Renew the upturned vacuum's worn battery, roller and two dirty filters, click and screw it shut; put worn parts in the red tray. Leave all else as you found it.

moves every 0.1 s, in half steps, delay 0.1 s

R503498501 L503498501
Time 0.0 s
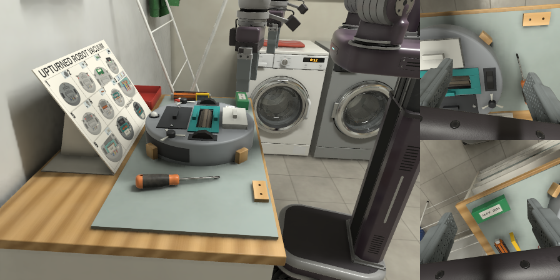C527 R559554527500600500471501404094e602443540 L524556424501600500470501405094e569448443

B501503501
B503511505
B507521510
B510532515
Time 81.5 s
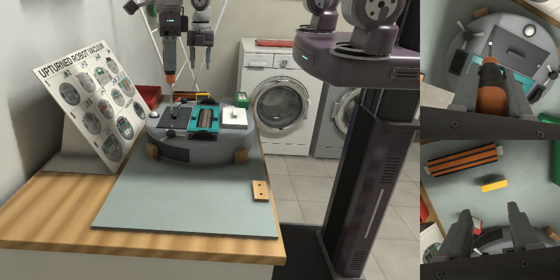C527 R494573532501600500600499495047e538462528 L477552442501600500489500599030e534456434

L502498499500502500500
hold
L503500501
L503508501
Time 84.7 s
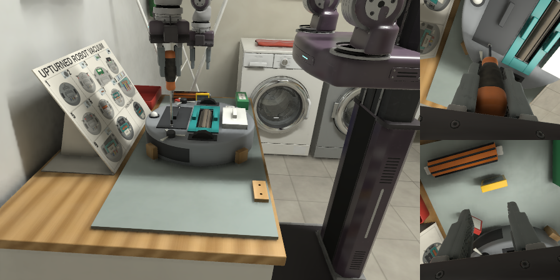C527 R494574532501600500600499495047e538462528 L477556442501600500591500542030e532458435

hold
L502502499500496500500
hold
R500500493500500500486 L502500499
R493502464 L502492499
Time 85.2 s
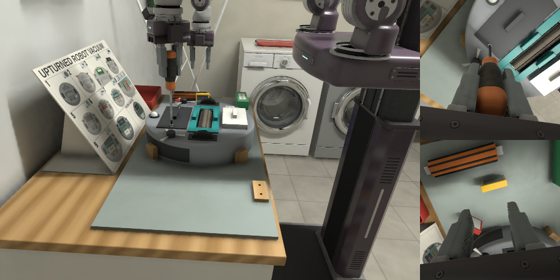C527 R494574532501600500600499495047e538462528 L477556442500600500585500552030e532458435

R485504431 L503482498
R478506403 L509466485
R473508387 L517454463
R473510380 L530460431
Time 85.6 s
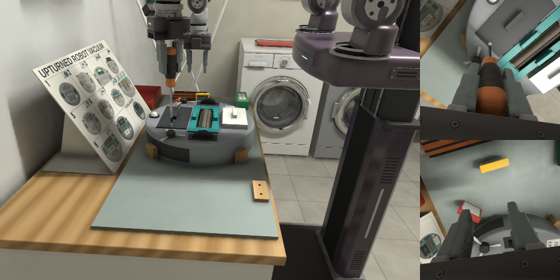C527 R490575516501600501600499495047e535465517 L477551440500600500585500552030e536454433

R473510380 L541472405
R471508381 L546484390
R471510381498498501500 L546490387
R471510381 L546492387
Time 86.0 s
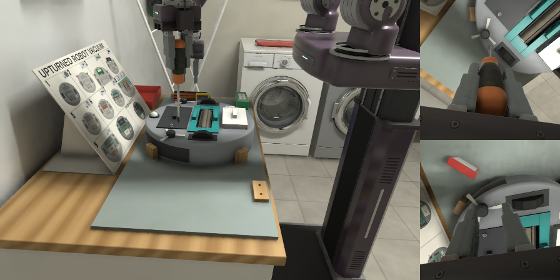C527 R484577490501600501600499495033e531472503 L486546420500600501585500552030e544448423

R470510384 L548494386
R474508396 L548494386
R481506415 L548494386
R489504450 L548492386
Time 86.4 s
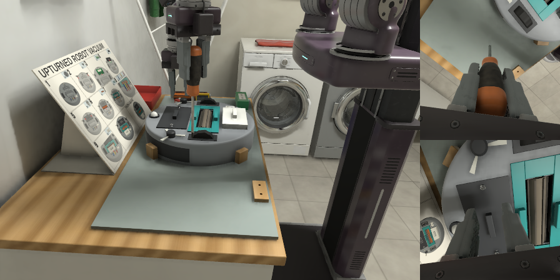C527 R479580467501600502600499496033e529482490 L496546396500600501585500552030e549446413

R496500483 L548492389
L543492401
L536492422
R502498503498500501500 L520494454
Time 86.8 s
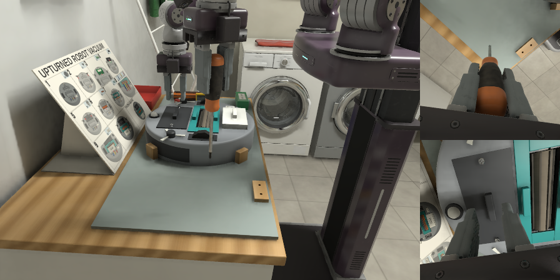C527 R478580462501600501600500496033e529483489 L505545374500600501585499553030e553446404

L508498483
hold
hold
hold
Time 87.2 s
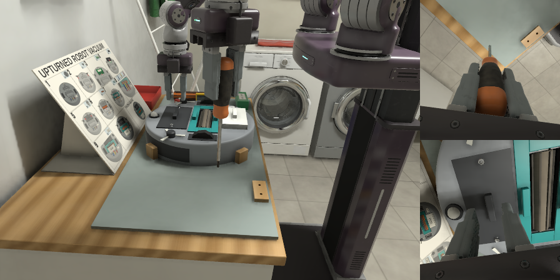C527 R478580463500600500600500496033e529483490 L507544370500600500585500552030e553447403

hold
R501498502 L504496502
L503496505
R500498504
hold
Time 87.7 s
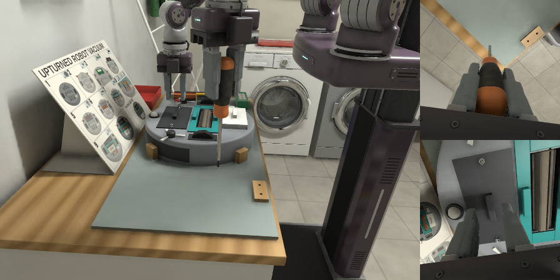C527 R478580463500600500600500496033e529483490 L507544371500600500585500552030e553446403

hold
R503498501
R502506496
R501520487
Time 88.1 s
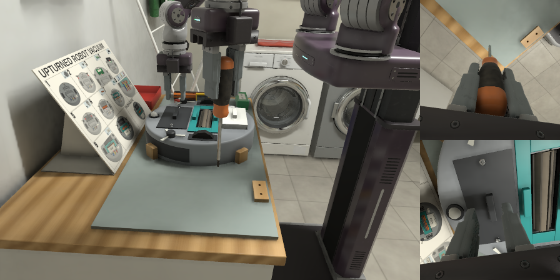C527 R478581462500600500600500496033e528484489 L507544371500600500585500552030e553447403

R499532484
R500538488
R503540493
R503538498
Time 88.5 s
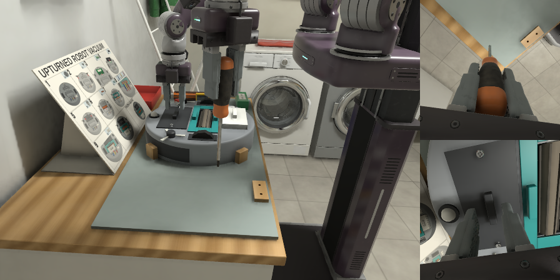C527 R478590459501600501600499496033e527491487 L507544371500600500585500552030e553447403

R503528501
R501512502
R501500502
hold
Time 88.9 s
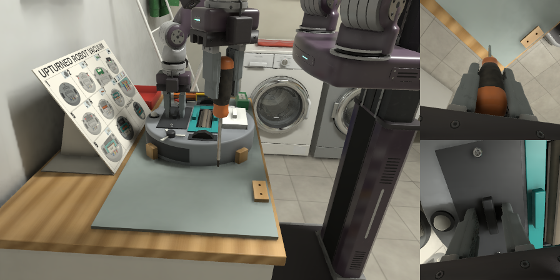C527 R477593459500600500600500496033e526494487 L507544371500600500585500552030e553446403

R502498503498500501468
hold
R501498502500500500500
hold
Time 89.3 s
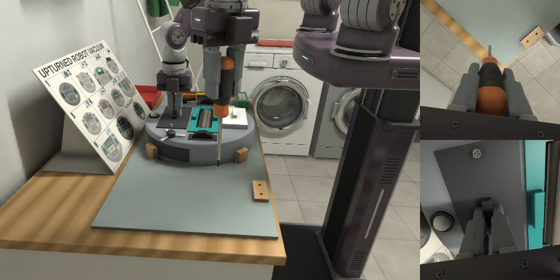C527 R478593460500600500600500496011e526494487 L507544371500600500585500552030e553447403

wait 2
R501494502
R501488502
R501486502
R503490501
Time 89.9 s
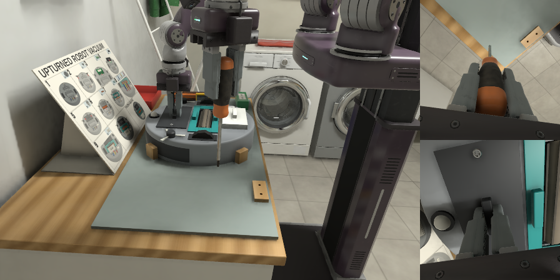C527 R477592459500600500600500496011e527492487 L507544371500600501585500552030e553447403

hold
hold
hold
R504476502
